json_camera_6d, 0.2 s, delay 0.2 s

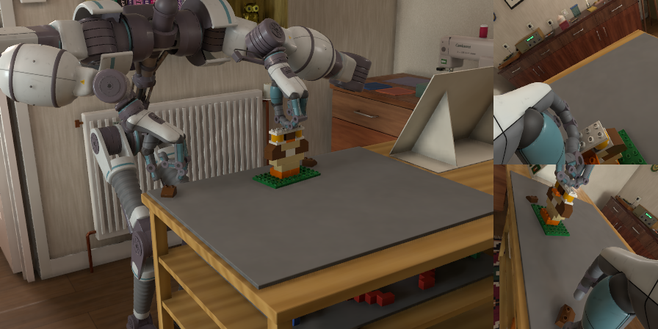R -196 24 1459, 3 95 31, 98 4 -21, 23, tips 21 28 153, 22 88 155, 9 54 93. L 110 -93 1536, 1 95 31, -64 -23 74, 0, tips 25 -50 131, 30 -63 132, 9 -55 81. Base. Camera 546, -2 -95 -32
{"right": {"position": [-0.196, 0.024, 1.459], "rotation": [0.217, -0.308, 0.926, 0.976, 0.044, -0.214], "gripper": 0.023, "thumb": [0.021, 0.028, 0.153], "index": [0.022, 0.088, 0.155], "middle": [0.009, 0.054, 0.093]}, "left": {"position": [0.110, -0.093, 1.536], "rotation": [-0.772, 0.206, -0.602, -0.636, -0.228, 0.737], "gripper": 0.000, "thumb": [0.025, -0.050, 0.131], "index": [0.030, -0.063, 0.132], "middle": [0.009, -0.055, 0.081]}, "base": [0.000, 0.000, 0.000]}

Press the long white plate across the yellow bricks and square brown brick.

{"right": {"position": [-0.195, 0.026, 1.457], "rotation": [0.217, -0.310, 0.926, 0.976, 0.045, -0.213], "gripper": 0.022, "thumb": [0.022, 0.028, 0.153], "index": [0.022, 0.088, 0.155], "middle": [0.008, 0.054, 0.093]}, "left": {"position": [0.109, -0.091, 1.536], "rotation": [-0.775, 0.219, -0.593, -0.632, -0.244, 0.735], "gripper": 0.000, "thumb": [0.026, -0.063, 0.126], "index": [0.030, -0.052, 0.127], "middle": [0.009, -0.056, 0.079]}, "base": [0.000, 0.000, 0.000]}
